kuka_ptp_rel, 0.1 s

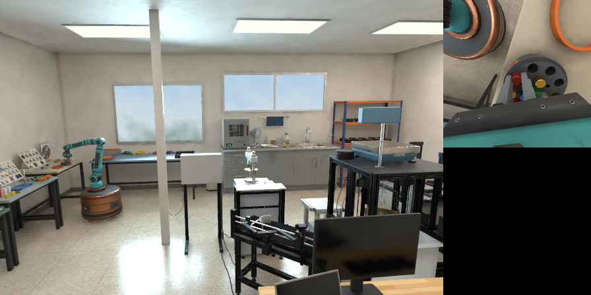R joints 22 -17 121 0 76 49, 441 -157 59, 0 0 -100, 95 33 0, 19. Base. Camera -508 4426 897, -33 -93 -16, -94 33 -1

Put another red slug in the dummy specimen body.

PTP_REL {A1 -0.01, A2 0.01, A3 0.05, A4 -0.03, A5 -0.07, A6 0.02}
GRIP(33.8)
